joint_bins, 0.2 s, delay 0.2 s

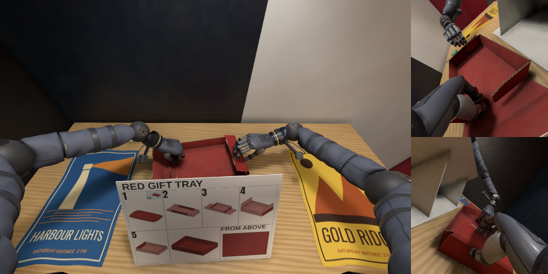R joints 52 41 -69 64 141 -75 -103, 512 -154 873, -9 55 -83, -14 82 55, 41, tips 15 20 124, 21 75 126, 4 76 126, -13 77 122, -27 78 109. L joints 72 42 -101 85 110 -39 -56, 521 130 825, 1 0 -100, -13 99 0, 0, tips 16 -40 123, 22 -52 126, 5 -51 125, -12 -49 121, -27 -48 109. Torso joints 732. Base. Head 0 49. Camera 127 0 1441, 66 0 -75, 0 -100 0

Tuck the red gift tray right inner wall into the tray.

130 129 125 133 121 133 133 120 128 132 128 128 128 128 128 128 128 128 128 128 128 128 128 128 128 128 128 128 128 128 0 128 128 128 128 128 128 128 128 128 128 128 128 128 128 128 128 128 128 128 128 128
